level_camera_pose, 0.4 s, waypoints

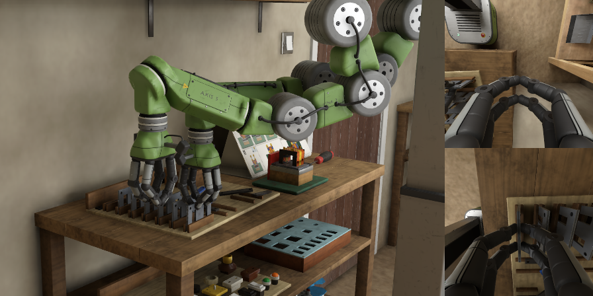R -45 464 1438, 0 100 0, -84 0 54, 0, tips 18 -6 145, 18 8 146, -18 8 146, -18 -6 146. L -136 400 1255, 1 100 1, -60 1 -80, 0, tips 18 7 143, 18 -4 144, -18 -6 143, -18 5 143. Base. Camera 536, 0 22 97, 100 -2 0
R489616610500600500416500554000t500500500i500500500m500500500r500500500 L466600564501600501440501420000t500500500i500500500m500500500r500500500 B500500500

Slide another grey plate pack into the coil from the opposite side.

R489614610500600500416500554000t500527481i500459468m500457466r500542467 Li500501500m500502500r500498501
